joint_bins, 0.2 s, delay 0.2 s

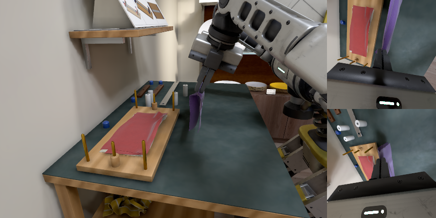R joints 121 12 -82 103 103 -97 2, 364 19 183, 33 -1 -94, -94 -1 -33, 2. L joints 122 68 -84 123 -69 92 -32, 364 222 185, 33 -21 -92, -94 -1 -33, 2. Torso joints 253. Base. Camera 335 738 342, 23 -89 -39, -97 -23 -3

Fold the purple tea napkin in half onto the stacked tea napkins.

129 114 126 113 119 130 126 0 125 137 129 121 121 127 111 0 128 128 128 128
